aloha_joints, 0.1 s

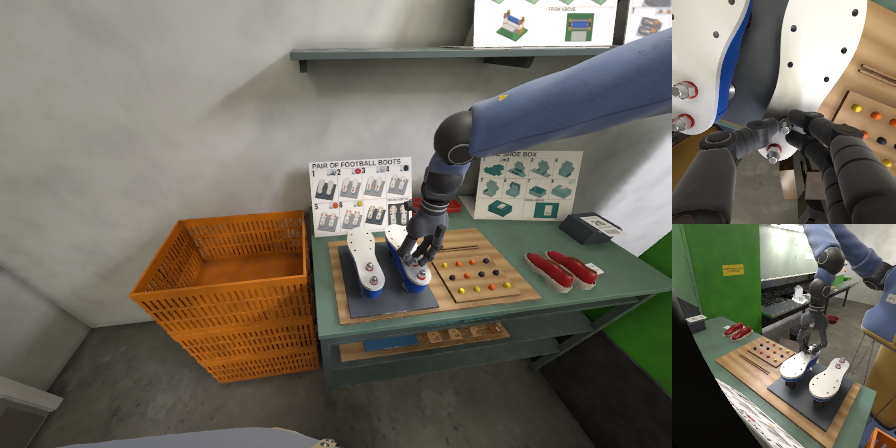R joints 126 19 -125 121 -55 19 -128, 628 -25 147, 0 1 -100, 72 -70 -1, 9, tips 0 -18 177, 15 13 178, -15 13 178. Torso joints 663. Base. Camera 137 26 639, 72 29 -64, 37 -93 -1
[2.204, 0.330, -2.174, 2.103, -0.956, 0.333, -2.243, 0.06, 0.000, -0.018, 0.177, 0.015, 0.013, 0.178, -0.015, 0.013, 0.178, 0.663, 0.000, 0.000, 0.000]

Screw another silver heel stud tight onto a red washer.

[2.173, 0.342, -2.132, 2.099, -1.008, 0.321, -1.826, 0.00, 0.000, -0.004, 0.171, 0.015, 0.004, 0.175, -0.015, 0.006, 0.175, 0.663, 0.000, 0.000, 0.000]
